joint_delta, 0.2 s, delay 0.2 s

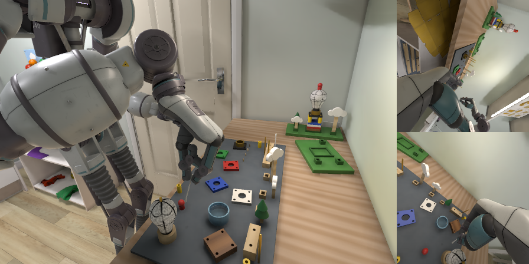R joints 21 50 -23 127 24 -101 46, 508 -341 156, -20 -18 -96, 96 -25 -15, 0, tips 22 46 153, 25 66 155, 9 55 83. L joints -33 19 0 119 128 -44 40, 319 127 146, 30 -72 62, -69 29 66, 119, tips 21 14 152, 30 -130 154, 6 -130 154. Torso joints 563. Base. Camera 632 -689 415, -26 88 -40, 96 25 -7

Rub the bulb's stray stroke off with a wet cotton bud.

R468528519525503518502500t501505499i500496499m500500500 L501500500499500500501500t500500500 B500500500
